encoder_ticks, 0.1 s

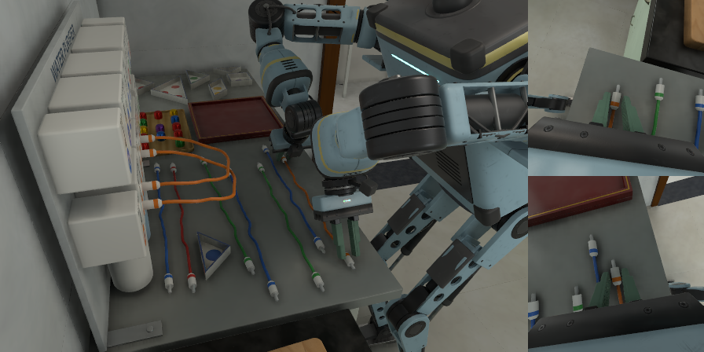R joints 121 27 -125 124 -102 94 8, 357 -229 820, 2 -54 -84, -100 -2 -1, 21. L joints 127 13 -129 120 -90 85 14, 349 173 825, 0 54 -84, 100 2 1, 21. Torso joints 410. Base. Camera 684 697 1409, -23 -80 -56, -96 27 1
3426,2356,628,3463,889,3112,2141,21,3499,2193,582,3411,1024,3014,2213,21,410,0,0,2048

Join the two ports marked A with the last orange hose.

3421,2356,625,3458,882,3109,2140,21,3489,2190,576,3404,1015,3010,2213,21,410,0,0,2048
